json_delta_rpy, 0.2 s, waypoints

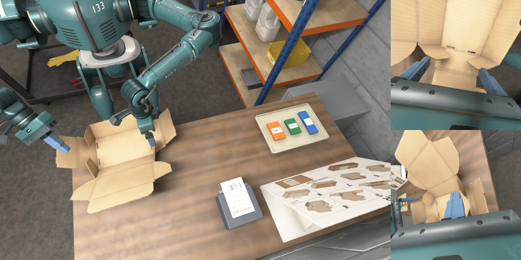R 502 -152 998, 54 43 -72, 1 -86 -50, 0. L 482 118 954, 3 0 -100, -100 -3 -3, 109. Base. Camera 849 170 1623, -43 15 -89, 28 96 2

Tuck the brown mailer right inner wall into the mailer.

{"right": {"position": {"x": 0.0, "y": 0.1, "z": -0.3}}, "left": {"position": {"x": -0.7, "y": -0.7, "z": -2.0}}, "base": {"forward": 0.3, "left": -0.2, "turn_left": 0.1}}
